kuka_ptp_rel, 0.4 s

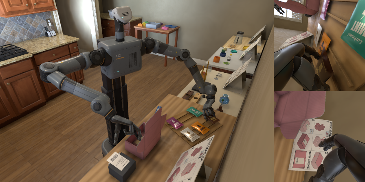R joints 32 93 -49 121 64 -21 -29, 600 -308 299, 60 -23 -77, 35 94 0, 96, tips 17 -13 122, 29 106 123, 6 107 125, -13 40 67. L joints 50 64 -111 53 33 50 -6, 601 437 64, 63 -4 -77, -3 100 -7, 44, tips 15 -5 124, 27 -87 125, 6 -44 69, -13 -40 61. Torso joints 785. Base. Camera 1124 -606 971, -69 48 -54, 58 82 -2

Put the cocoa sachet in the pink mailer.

R: PTP_REL {A1 0.16, A2 -0.11, A3 -0.11, A4 -0.06, A5 -0.01, A6 -0.09, A7 0.00}
L: PTP_REL {A1 4.07, A2 16.22, A3 2.59, A4 32.76, A5 0.46, A6 -18.18, A7 -4.83}
L: GRIP(27.6)
L: SET_middle({middle_x 0.0, middle_y 0.0, middle_z -3.0})
L: SET_ring({ring_x -0.1, ring_y -0.5, ring_z -2.6})
